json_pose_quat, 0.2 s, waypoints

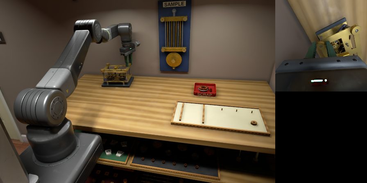R 827 -35 118, 0 0 -100, -95 30 0, 30. Base. Camera -381 -472 592, 84 27 -47, 27 -96 -8
{"arm": {"position": [0.827, -0.035, 0.118], "rotation": [0.000, -0.592, 0.806, 0.002], "gripper": 0.030}, "base": [0.000, 0.000, 0.000]}

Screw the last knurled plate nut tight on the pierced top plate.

{"arm": {"position": [0.827, -0.036, 0.118], "rotation": [0.000, -0.748, 0.664, 0.000]}}
